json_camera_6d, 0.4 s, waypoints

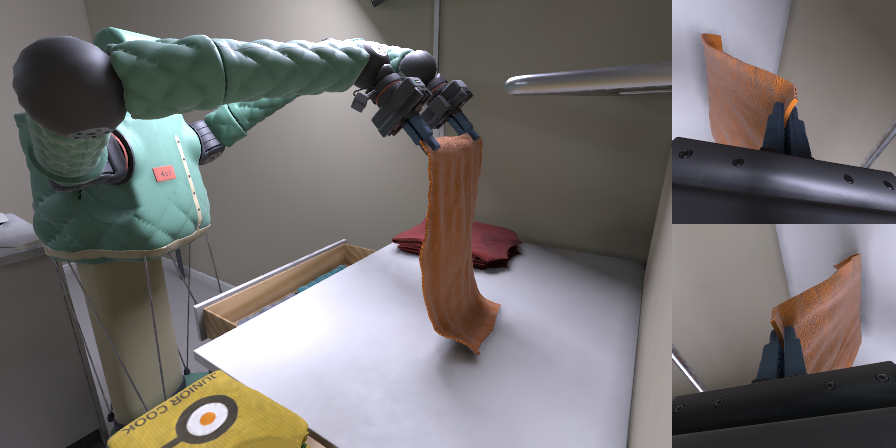R 177 -145 704, 55 81 -20, -54 53 66, 4. L 308 -196 851, 55 81 -20, 54 -53 -65, 3. Base. Camera 1285, -4 -96 -29
{"right": {"position": [0.177, -0.145, 0.704], "rotation": [-0.638, 0.252, -0.728, -0.540, 0.527, 0.656], "gripper": 0.004}, "left": {"position": [0.308, -0.196, 0.851], "rotation": [0.638, -0.249, 0.728, 0.542, -0.527, -0.655], "gripper": 0.003}, "base": [0.000, 0.000, 0.000]}

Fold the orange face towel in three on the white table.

{"right": {"position": [0.138, -0.105, 0.753], "rotation": [-0.638, 0.246, -0.730, -0.616, 0.406, 0.675], "gripper": 0.005}, "left": {"position": [0.267, -0.156, 0.900], "rotation": [0.638, -0.246, 0.730, 0.616, -0.406, -0.675], "gripper": 0.000}, "base": [0.000, 0.000, 0.000]}
